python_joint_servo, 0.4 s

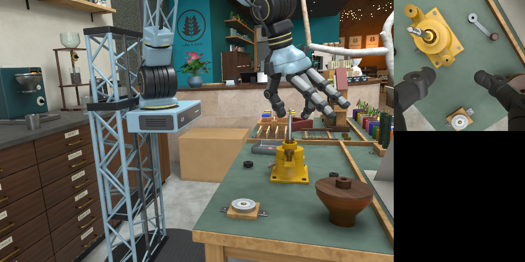R joints 51 19 18 114 13 45 -3, 576 -283 218, 19 17 -97, 76 -64 4, 53, tips 0 -45 176, 30 125 157, 0 31 178, -30 125 157. Torso joints 480. Camera 544 -1109 349, -28 94 -21, 96 27 -6
arm.servo_j([0.883, 0.330, 0.311, 1.986, 0.221, 0.787, -0.050])
arm.gripper.move(0.053)
arm.move_thumb(0.000, -0.045, 0.176)
arm.move_index(0.030, 0.125, 0.157)
arm.move_middle(0.000, 0.031, 0.178)
arm.move_ring(-0.030, 0.125, 0.157)
torso.move(0.480)

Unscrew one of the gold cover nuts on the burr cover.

arm.servo_j([0.854, 0.374, 0.285, 2.175, 0.368, 0.457, 0.128])
arm.gripper.move(0.032)
arm.move_thumb(0.000, -0.032, 0.174)
arm.move_index(0.030, 0.122, 0.159)
arm.move_middle(0.000, 0.017, 0.175)
arm.move_ring(-0.030, 0.121, 0.161)
